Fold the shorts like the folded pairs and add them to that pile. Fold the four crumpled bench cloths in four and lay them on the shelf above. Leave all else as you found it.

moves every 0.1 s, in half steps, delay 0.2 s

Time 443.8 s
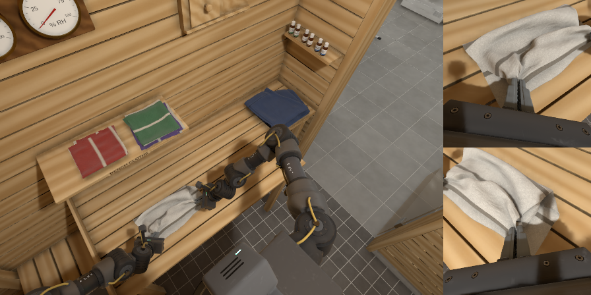C558 R474788356441581503506500600002e559695384 L432788319504581559600500493003e383695247

hold
hold
hold
R502502504
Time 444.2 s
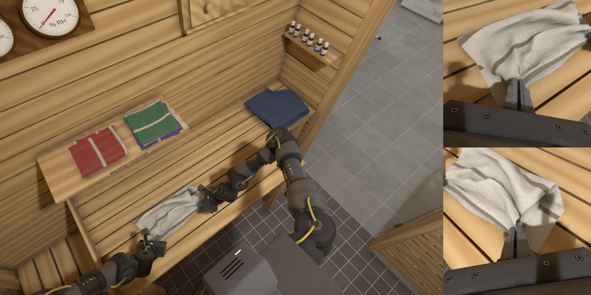C558 R476790354441581503506500600002e561698383 L434790317504581559600500493003e384698246

hold
R502498504 L497500499
R498480510500504500500 L494482505
R496460518502508499500 L491462513498498501500
R494448523501512497500 L491450518
R492446524501512497500 L491448518496498500500
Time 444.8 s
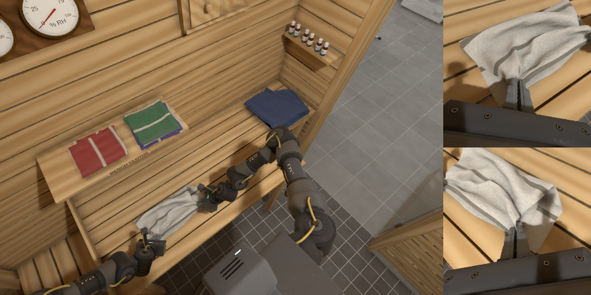C558 R476788355441581504508501600002e561697384 L433787318504581559600500494003e384697246

R492446524501512497500 L489450519e501446524
R491446522501510497500 L488448520496498502500
R490444525500512496500 L488446521496496502500
R490442525500512496500e479442506 L488442521496496500500
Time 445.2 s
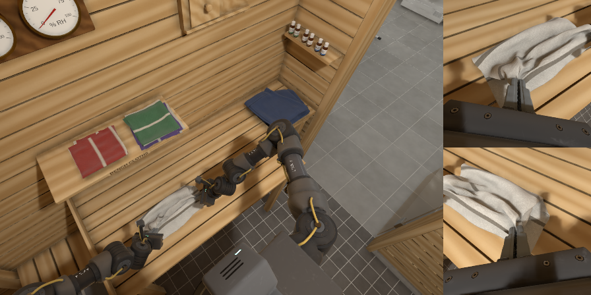C558 R474777359443581509515500599002e560689385 L432777322504581558600499494003e383688249

R488440526500514496500 L487442522494498501500
R488438524499514494500 L485440523494498501500
R488438524499514494500 L485438523494496501500
R488438526499514494500 L487438522494496501500
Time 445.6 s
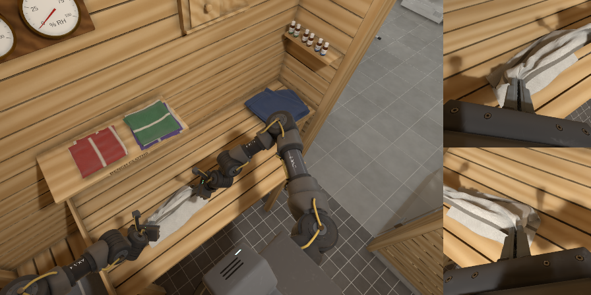C558 R472766364445583513524500597002e557679387 L429765326503583556600499496003e383678253

R488438526499514494500 L485438523494498501500
R488436526499516494500 L485438523494498501500e514438515
R488438526499516494500 L485438523494498501500
R488442524499514494500e479440490 L486442521494498501500
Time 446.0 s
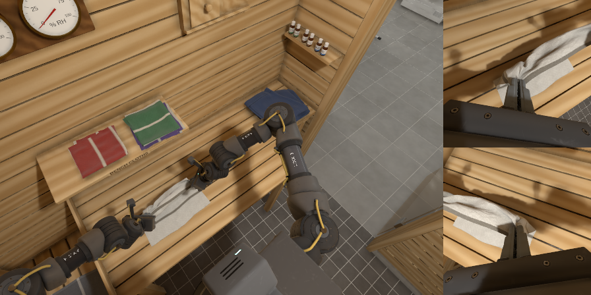C558 R469753369450585517533501595002e553668386 L427753331502585553600499497003e385667256

R493462517 L491462513496498502500
R497484508501504497500 L494484505
hold
hold
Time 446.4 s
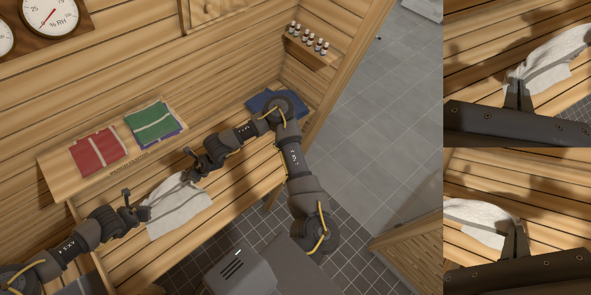C558 R467744373454587520540500592002e549657385 L425744335501586550600499499003e387657257

hold
hold
hold
hold
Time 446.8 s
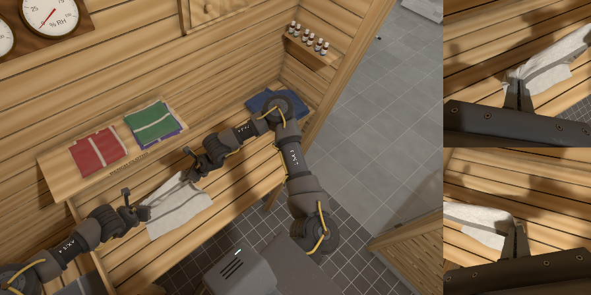C558 R467744373454587520540500592002e549657385 L425744335501586550600500499003e388656258

hold
hold
hold
hold
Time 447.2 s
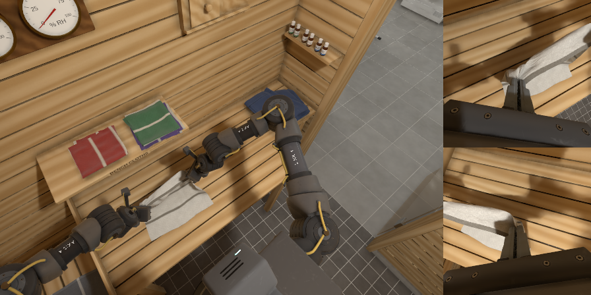C558 R467744373454587520540500592002e549657385 L425744335501586551600500499003e387656258

hold
hold
hold
hold
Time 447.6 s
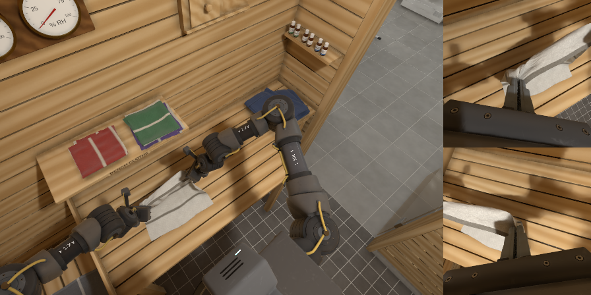C558 R467744373454587520540500592002e549657385 L425744335501586551600500499003e387656258

R499500498501486497500 L499500498496502500500
R498500496500474496500 L499498498494504501500
R498498496501466493500 L500498500492506502500
R501498497500466491500 L500498500492508502500
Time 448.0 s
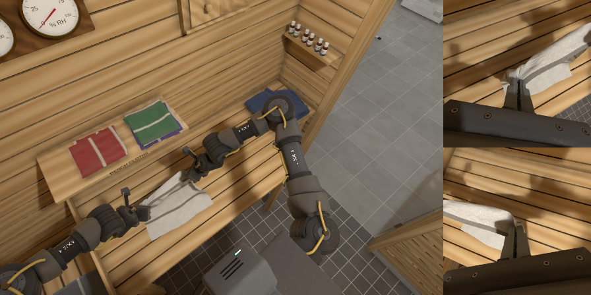C558 R467743372454587518535500594002e549657385 L424743335502587549600499498003e388656258

R501498497500464491500 L500498500492508502500
R498498496501464493500 L499496498492508502500
R498498496501464493500 L499498498492508502500
R499496498501464493500 L499498498492508502500
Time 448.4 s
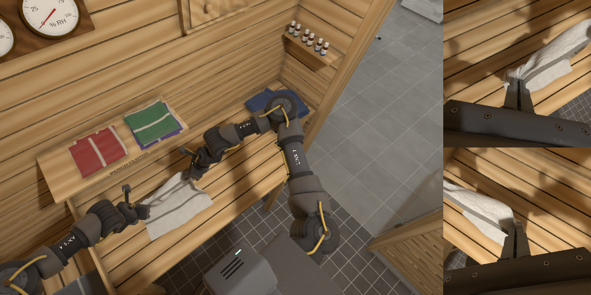C558 R467743372456589507513499599002e551657385 L425743335503589545600500493003e389654259

R501496497500464491500 L500498500494506501500
R500498496500464491500 L500496500494506501500
R500498496500466491500 L499496498491508500500
R501498497501464493500e484486495 L499496498491508500500
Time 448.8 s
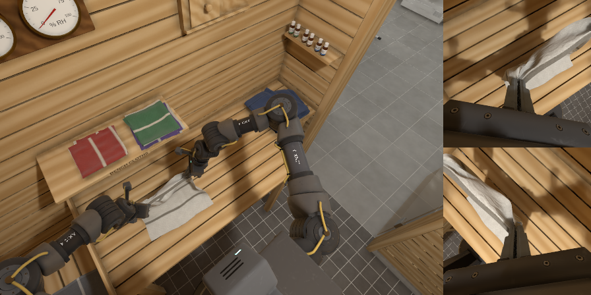C558 R466742372460592497490498599002e551655385 L425742335505591540599500488003e390653260

R501498497501464493500 L500498500492508502500
R499498498501466493500 L500498500494506501500
R499498498500478496500 L500498500496506500500
R499500498499490498500 L500498500498502501500
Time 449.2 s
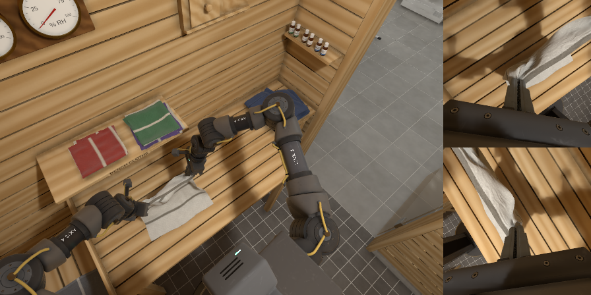C558 R466741371466594489467499594002e548653384 L424741335506594535599500483003e392651262

hold
L502500499
hold
hold
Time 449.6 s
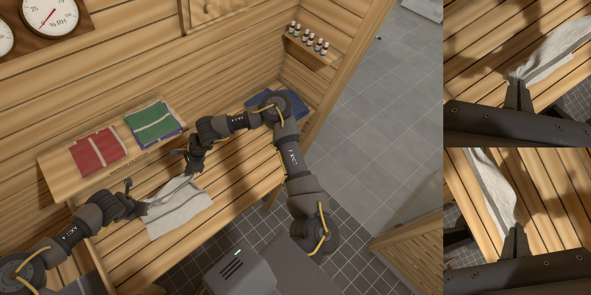C558 R466741371469594487461500592002e546652383 L424741335506594534598500482003e393651263

hold
R490508512499498503500 L490508512502500499500
R480516523499496503500 L481516525504500498500
R475524530498494505500 L476524532504500500500
R476526532498494505500 L474528533506500499500
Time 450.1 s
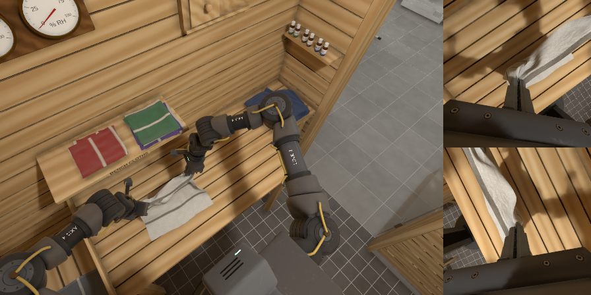C558 R466742372468594486460500592002e546653383 L424741336506594534598500482003e392651263

R479530529496496506500 L476532528508500498500
R479532526497498508500 L480534523508498498500
R482536522497500508500 L482534522509498500500
R484536521497502508500 L484536521509498500500
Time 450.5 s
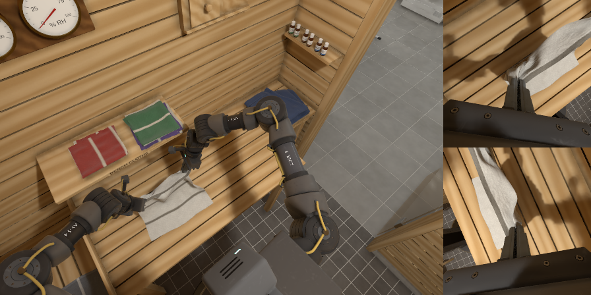C558 R461747378466592483457500590002e543657384 L419747342507593537598499482003e392657264

R487540518496500506500 L487540518509498500500
R488542517496500506500 L488540515508496498500
R489542514497500508500 L488542513506498499500
R492540511 L489540510506498499500
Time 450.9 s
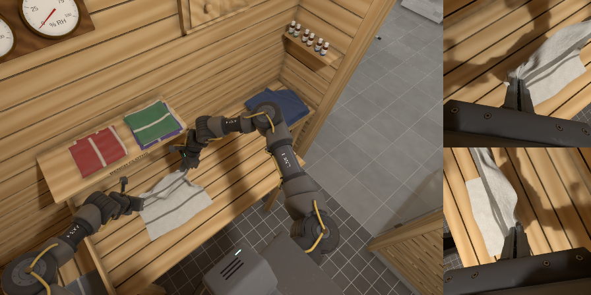C558 R458754382461590481457500590002e541665384 L416754346507590542599500483003e391664265

R496526506 L495526507
R499510503499500503500
R500500500 L500500500
R502498499500500500500
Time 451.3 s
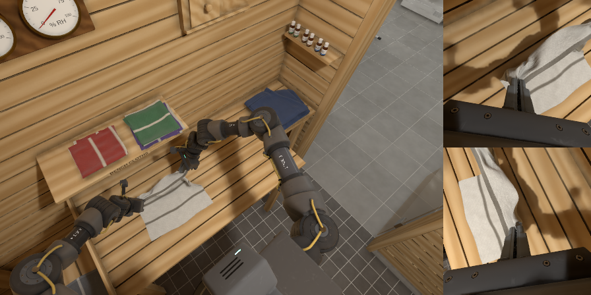C558 R456762384458589480457500590002e540671384 L414762349507589546599500485003e391671265

hold
hold
hold
hold
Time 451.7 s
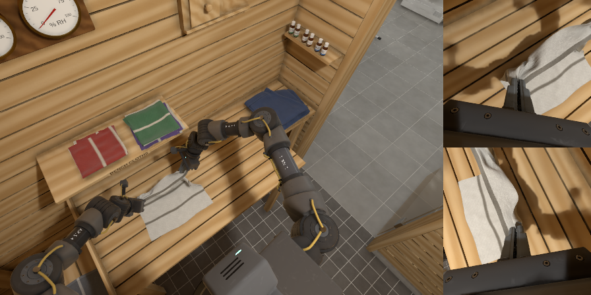C558 R456762384457588480457500590002e540671384 L414762349507588546599500485003e391671265

R518508496500502500500 L517508498502500499500
R536518491499502503500 L531516495
R547524487499504503500 L543524492503500501500e507512510
R546524484499504503500e543510510 L543524492503500501500
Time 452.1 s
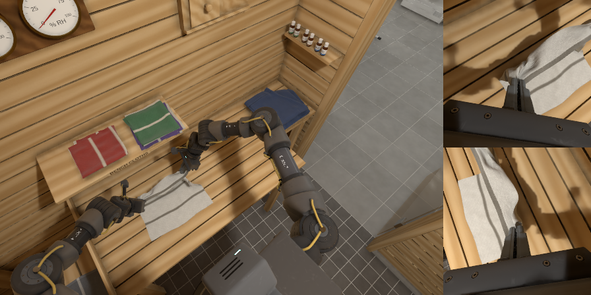C558 R458763384458588480458500591002e541671384 L416763348508588547599499485003e391671265

R544526480498504501500 L540526487
R541530475498506501500 L534528483502500499500
R538532474498506501500 L531532478502500499500
R536530473499506503500 L531530478502500499500
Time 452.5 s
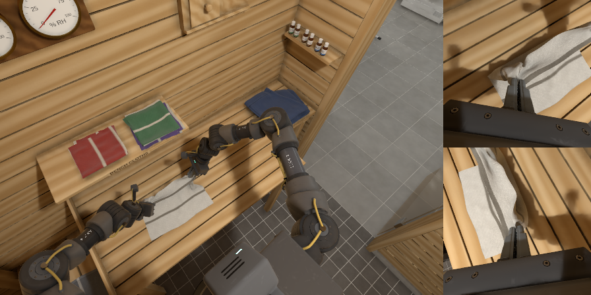C558 R467768381456588481461500592002e550674386 L424768346507588548599500485003e392674266

R536530473499506503500 L531530478502500499500
R534530470499506503500 L530530476502500499500
R529528468499508503500 L525530474
R522526469499508503500 L520528472503502501500
